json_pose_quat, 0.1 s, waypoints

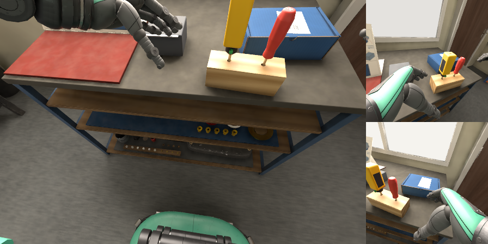R 503 -285 922, 13 48 -87, 99 -10 10, 96, tips 15 -9 124, 21 102 125, 4 102 125, -13 103 122, -28 102 104. L 505 90 926, -5 -69 -72, -99 14 -6, 95, tips 15 9 124, 21 -100 126, 4 -102 125, -13 -103 122, -27 -98 105. Base. Head 8 41. Camera 214 12 1120, 50 10 -86, 13 -99 -4
{"right": {"position": [0.503, -0.285, 0.922], "rotation": [0.133, -0.707, -0.659, -0.218], "gripper": 0.096, "thumb": [0.015, -0.009, 0.124], "index": [0.021, 0.102, 0.125], "middle": [0.004, 0.102, 0.125], "ring": [-0.013, 0.103, 0.122], "little": [-0.028, 0.102, 0.104]}, "left": {"position": [0.505, 0.090, 0.926], "rotation": [0.262, 0.600, -0.707, 0.267], "gripper": 0.095, "thumb": [0.015, 0.009, 0.124], "index": [0.021, -0.100, 0.126], "middle": [0.004, -0.102, 0.125], "ring": [-0.013, -0.103, 0.122], "little": [-0.027, -0.098, 0.105]}, "base": [0.000, 0.000, 0.000], "head": [0.139, 0.720]}

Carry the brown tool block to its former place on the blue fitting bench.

{"done": true}
